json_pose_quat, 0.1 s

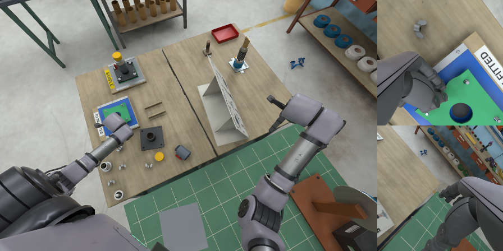R 621 -127 317, -13 -4 -99, 94 -33 -11, 96, tips 15 -12 123, 26 105 124, 5 106 125, -16 106 122, -40 102 103. L 269 558 45, 38 70 -60, 40 46 79, 0, tips 15 -39 123, 21 -51 125, 5 -51 125, -12 -43 55, -28 -41 51. Base. Camera 206 32 924, 30 21 -93, 57 -82 0
{"right": {"position": [0.621, -0.127, 0.317], "rotation": [0.023, -0.812, -0.580, 0.062], "gripper": 0.096, "thumb": [0.015, -0.012, 0.123], "index": [0.026, 0.105, 0.124], "middle": [0.005, 0.106, 0.125], "ring": [-0.016, 0.106, 0.122], "little": [-0.040, 0.102, 0.103]}, "left": {"position": [0.269, 0.558, 0.045], "rotation": [0.082, 0.278, 0.851, 0.439], "gripper": 0.000, "thumb": [0.015, -0.039, 0.123], "index": [0.021, -0.051, 0.125], "middle": [0.005, -0.051, 0.125], "ring": [-0.012, -0.043, 0.055], "little": [-0.028, -0.041, 0.051]}, "base": [0.000, 0.000, 0.000]}

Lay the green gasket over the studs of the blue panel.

{"right": {"position": [0.621, -0.128, 0.317]}, "left": {"position": [0.268, 0.556, 0.044], "rotation": [0.082, 0.277, 0.851, 0.439], "thumb": [0.015, -0.038, 0.123], "index": [0.021, -0.052, 0.125], "middle": [0.005, -0.052, 0.125], "ring": [-0.012, -0.042, 0.056]}}
